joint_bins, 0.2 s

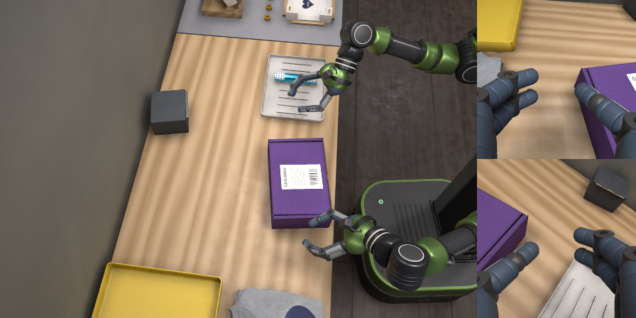R joints 6 -7 117 46 -88 34, 560 -151 167, 82 21 -53, 44 -83 36, 35, tips 0 -26 146, 12 25 147, -12 25 147. L joints 25 -5 111 65 -91 39, 562 249 169, 82 -21 -53, -25 -97 0, 36, tips 0 27 146, 12 -26 147, -12 -26 146. Torso joints 663. Base. Camera 717 606 1186, 1 -49 -87, -100 2 -3

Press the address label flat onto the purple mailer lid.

done
